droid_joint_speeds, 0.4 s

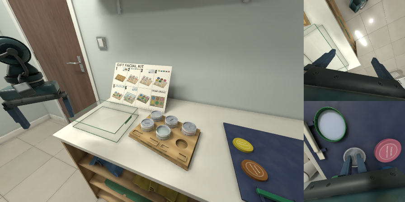R joints 90 113 -89 101 -90 91 -81, 236 -607 22, 1 0 -100, 93 -37 1, 16. L joints 143 65 -125 105 -67 98 -115, 399 350 174, 0 0 -100, -50 87 0, 110. Torso joints 249. Base. Camera 120 1 403, 87 1 -49, 1 -100 0

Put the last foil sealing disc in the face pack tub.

[0.00, 0.00, 0.00, 0.00, 0.00, 0.00, 0.00, 1.00, 0.00, 0.00, 0.00, 0.00, 0.00, 0.00, 0.00, 0.00, 0.000, 0.000, 0.000, 0.000]
